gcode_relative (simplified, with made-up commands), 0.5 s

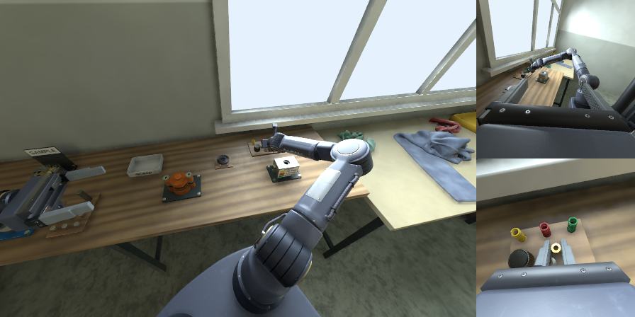R 537 -604 39, 63 -36 -69, -50 -87 -1, 21. L 403 116 362, -20 -98 -7, -97 19 12, 110. Base. Camera 39 -47 675, 57 -39 -72, -57 -82 0

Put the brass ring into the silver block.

T1 G91 G1 X-13.8 Y3.7 Z74.7 A0.0 B0.0 C0.0 S0.0
T2 G91 G1 X0.1 Y-0.4 Z0.0
